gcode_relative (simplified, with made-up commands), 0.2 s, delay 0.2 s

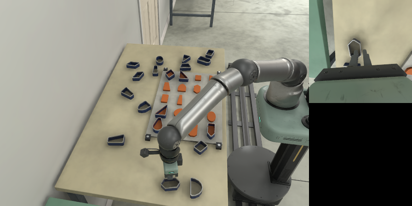R 522 509 54, 0 0 -100, 26 -96 0, 15. Base. Camera 441 1004 915, 17 -70 -69, -98 -19 -5

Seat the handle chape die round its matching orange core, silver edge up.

G91 G1 X0.0 Y0.1 Z-14.1
